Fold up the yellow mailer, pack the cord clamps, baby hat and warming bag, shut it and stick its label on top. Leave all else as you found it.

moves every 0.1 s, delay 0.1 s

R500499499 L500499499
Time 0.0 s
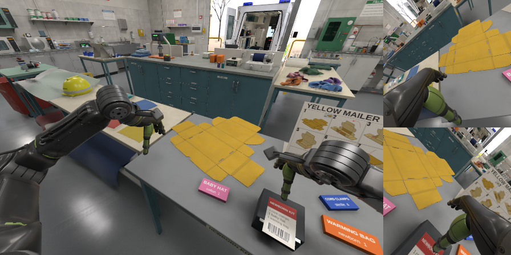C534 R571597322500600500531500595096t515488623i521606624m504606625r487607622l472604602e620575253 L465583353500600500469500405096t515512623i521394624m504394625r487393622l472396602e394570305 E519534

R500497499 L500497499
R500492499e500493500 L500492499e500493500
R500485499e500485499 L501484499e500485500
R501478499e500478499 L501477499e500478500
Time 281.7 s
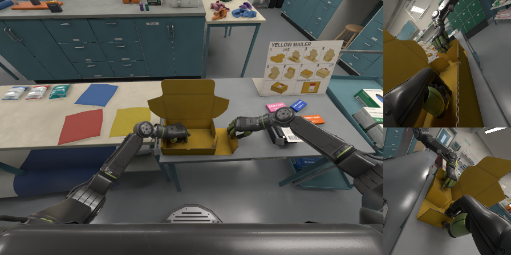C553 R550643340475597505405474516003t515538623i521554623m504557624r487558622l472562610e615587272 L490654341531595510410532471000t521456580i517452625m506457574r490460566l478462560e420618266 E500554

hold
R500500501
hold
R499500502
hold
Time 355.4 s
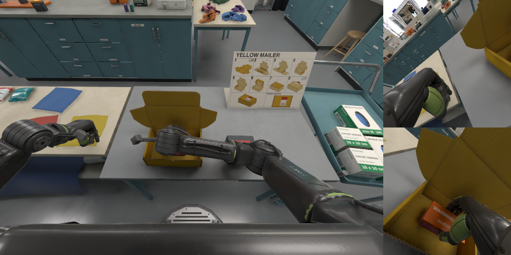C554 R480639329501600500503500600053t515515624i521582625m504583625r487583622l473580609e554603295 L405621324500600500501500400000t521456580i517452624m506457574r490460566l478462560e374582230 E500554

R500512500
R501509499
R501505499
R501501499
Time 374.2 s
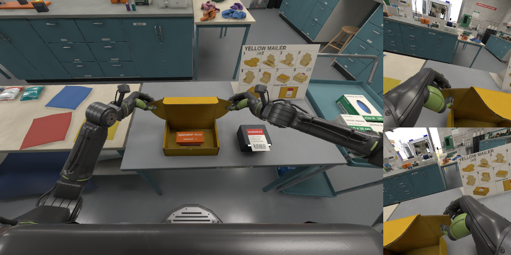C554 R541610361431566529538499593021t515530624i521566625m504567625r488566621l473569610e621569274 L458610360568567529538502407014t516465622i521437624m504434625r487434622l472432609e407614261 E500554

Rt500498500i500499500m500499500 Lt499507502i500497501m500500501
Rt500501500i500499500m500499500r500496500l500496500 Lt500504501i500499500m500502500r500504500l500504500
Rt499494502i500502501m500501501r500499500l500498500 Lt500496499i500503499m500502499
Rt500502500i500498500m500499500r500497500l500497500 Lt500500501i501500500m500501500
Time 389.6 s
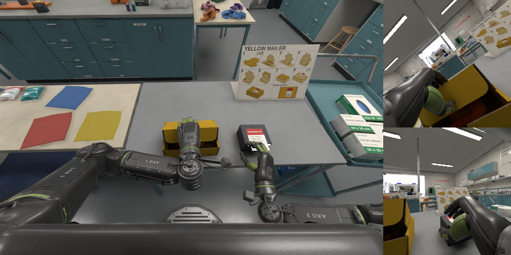C554 R557627316472549582548433556035t515522624i521572625m504572626r487572622l472574610e623585252 L500620331497579562503562421042t515479624i521423625m504422625r488422621l472424610e426603292 E500554

R515499498496497484500 L499511496510499500500t501495499i500505499m500503499l500503500e499515484
R515499498496497483500 L499511495508500500500e499512487
R515499498496497483500 L499508497504500500500t501495499i500505499r500501500e500507492
R515498498496497483500
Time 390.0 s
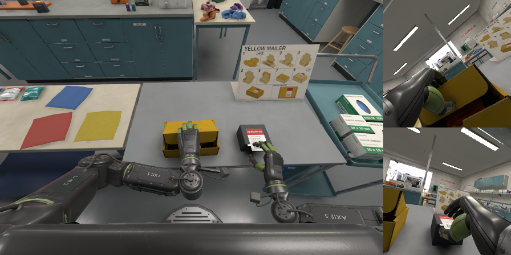C554 R564628316482560578528427563035t515522624i521572625m504572626r487572622l472574610e627576249 L500623330497571570503570429040t515479624i521424625m504424625r488423621l472427610e426607287 E500554

R515499498496497483500 Lm500502500
R516500497496498483500
R516499497496498484500
R513498498496497485500
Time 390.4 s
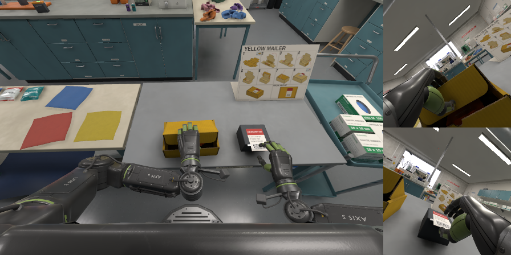C554 R572628314495568573507427568035t515522624i521572625m504572626r487572622l472574610e630568246 L500623330497571570503570429040t515479624i521424625m504424625r488423621l472427610e426608287 E500554

R507499499498498491500
hold
hold
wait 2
R499499500
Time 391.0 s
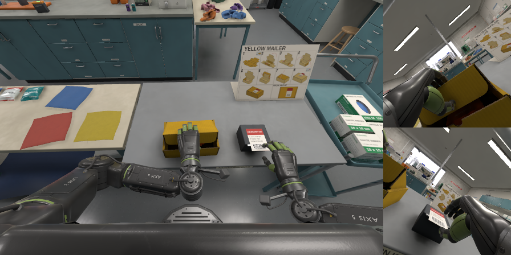C554 R574628314499569572500428569035t515522624i521572625m504572626r487572622l472574610e631566245 L500623330497571570503570429039t515478624i521424625m504424625r488423621l472427610e426608287 E500554

R498499501
hold
hold
L499501501501500500500
L499503500505500500500e500506493
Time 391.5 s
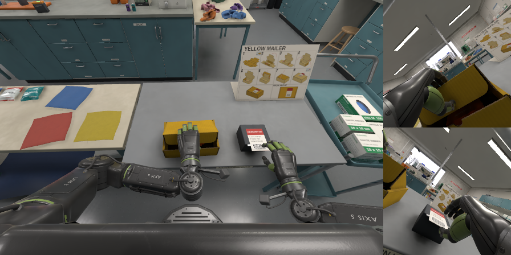C554 R574628315499569572500428569035t515522624i521572625m504572626r487572622l472574610e631566245 L500623330497571571503571429039t515479624i521424625m504424625r488424621l472427610e426608287 E500554

L498505500510499501500e500512486
L498506500511499501500e500514482
L498506500510499500500e500512483
L498508499508500500500i499504500m500502500r500501500e501508488
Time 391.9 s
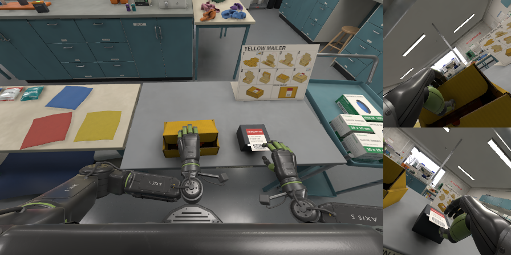C553 R574628315499569572500428569035t515522624i521572625m504572626r487572622l472574610e631566245 L500625330496560580503580440038t515477624i521425625m504424625r488424621l472427610e426612280 E500554

L499509497505500500500
L499508497501499500500
L499507498497499500500t501495500i500505500m500502500r500501500
L498505498494500500500t501494499i500506499m500503499
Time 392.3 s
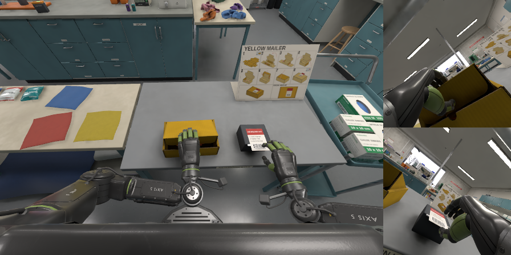C554 R574628315499569572500428569035t515522624i521572625m504572626r487572622l472574610e631566245 L500628328496558582502582443038t515478624i521425625m504424625r488424621l472427610e426614278 E500554

L498504498492500499500t501492499
Li500507499m500504499r500501500
Lt500493499
L499500500499500500500m500503500r500501500
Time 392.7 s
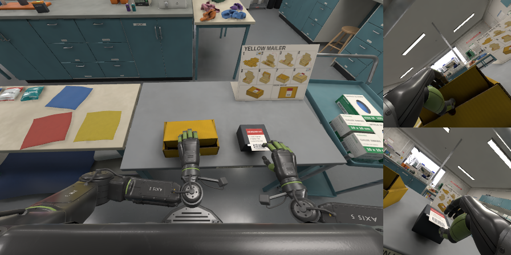C554 R574628315499569572500428569035t515522624i521572625m504572626r487572622l472574610e631566245 L500629328496563578503578437035t516476624i521426625m504426625r488425621l472427610e426614278 E500554

hold
Lr500501500
Lt500496499i499504499
L499500499496499500500t500499500i500501500m500501500
L499500497492499500500t500501500i500499500m500499500r500499500l500499500
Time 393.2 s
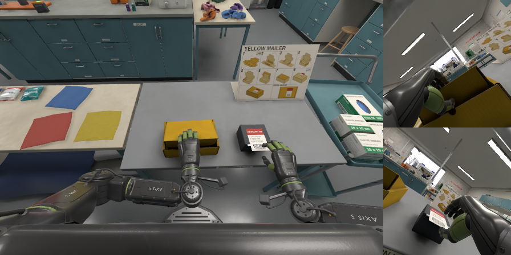C554 R574628315499569572500428569035t515522624i521572625m504572626r487572622l472574610e631566245 L500629328496564577503577436034t515476624i521427625m504426625r488426621l472427610e426614277 E500554

L498500496491500500500t500503500i500497500m500497500r500496500l500497500
L499499496491500499500t500499500i500500499m500500499r500499500l500499500
L499500496492500499500t500501500i500499500m500499500r500498500l500497500
L499502496493500499500t500507500i500495500m500495500r500494500l500491500
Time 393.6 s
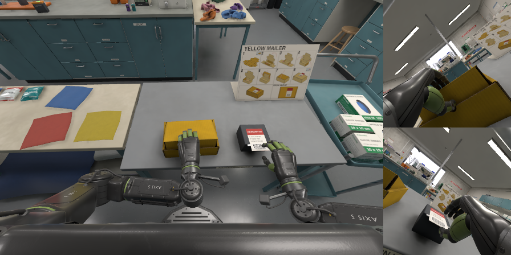C554 R574628315499569572500428569035t515522624i521572625m504572626r487572622l472574610e631566245 L500629326496574568504568427041t516479624i521422625m504422625r488423622l472425610e426615277 E500554

L499506495494500500500t499510500i500494500m500494500r500492500e501500500
L499511494496500500500i500495500m500494499r500493500l500494500e501501499
L499513495498500500500i499497500m500496499r500497500l500497500
L499515495498500500500t500502500m500498500r500501500
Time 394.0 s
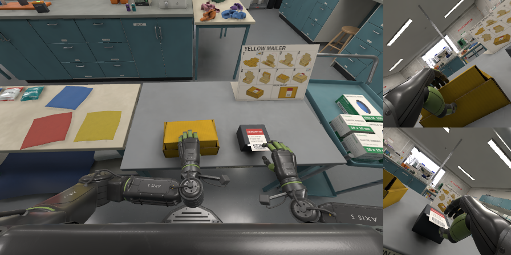C553 R574628315499569572500428569035t515522624i521572625m504572626r487572622l472574610e631566245 L500632324496578562504562422058t515488624i521415625m504414625r488415622l472416610e426615276 E500554

L499513497498500500500
L499513498498500500500
L499511498498500499500i500502500m500501500
L499510498498500499500m500502500
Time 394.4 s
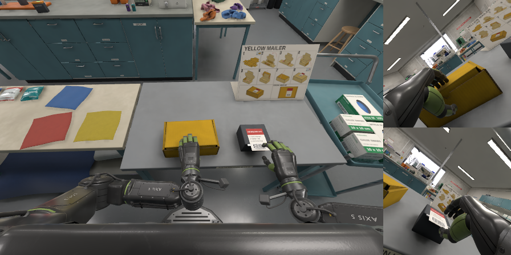C554 R574628315499569572500428569035t515522624i521572625m504572626r487572622l472574610e631566245 L500638322496580560504560420061t515489624i521413625m504412625r488416622l472414610e426616274 E500554

L499508499m500503500
L499506500i500503500m500504500
L499503500i500503501
Li500503501m500505501
